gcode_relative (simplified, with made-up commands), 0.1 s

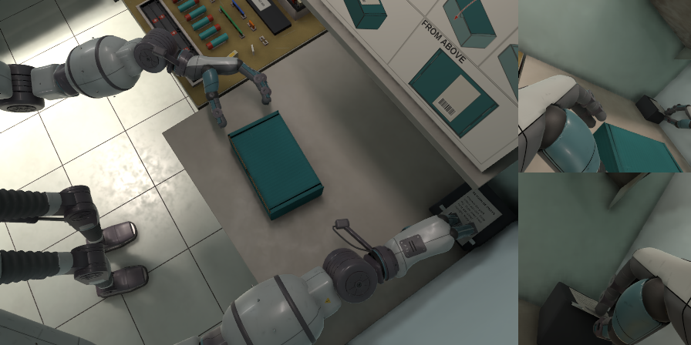R 990 -415 83, 74 -2 -68, 68 -2 74, 8, tips 21 45 154, 30 70 155, 6 76 155. L 686 12 87, 17 -92 -36, -98 -18 -1, 99, tips 22 6 153, 30 -113 154, 6 -113 154. Base. Camera 613 -455 934, 6 33 -94, 94 -34 -6

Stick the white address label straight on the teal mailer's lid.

T1 G91 G1 X0.0 Y0.0 Z0.0 A0.0 B0.0 C0.0 S0.0
T1 M100 (thumb) 1.0 6.4 -1.0
T1 M100 (index) 0.0 -4.9 -0.9
T1 M100 (middle) 0.0 -2.0 0.0
T2 G91 G1 X0.0 Y0.0 Z0.0 A0.0 B0.0 C0.0 S81.8
T2 M100 (thumb) 0.0 -4.1 0.3
T2 M100 (index) 0.0 3.4 0.0
T2 M100 (middle) 0.0 3.4 0.1
